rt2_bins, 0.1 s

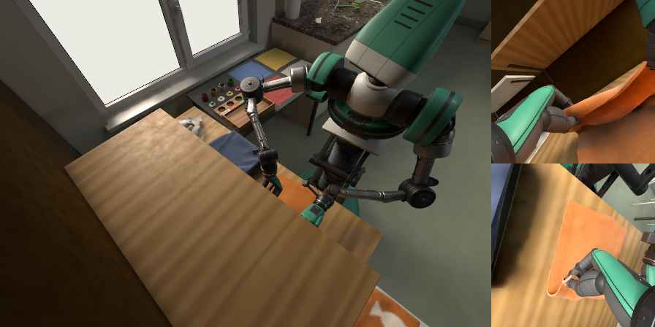R 519 -158 61, 68 -3 -73, -64 46 -62, 0, tips 15 41 125, 21 49 125, 5 51 125, -12 47 122, -28 49 110. L 567 37 69, 74 -5 -68, -68 2 -74, 0, tips 16 -39 125, 21 -52 126, 4 -49 126, -13 -47 122, -28 -49 109. Base. Camera 879 112 949, -41 -41 -81, -65 76 -6

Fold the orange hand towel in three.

0 132 128 134 128 123 128 255 128 128 128 128 128 128 128 128 128 128 128 128 128 128 128 130 128 132 129 130 128 255 128 128 128 128 128 128 128 128 128 128 128 128 128 128 128 128 128 128
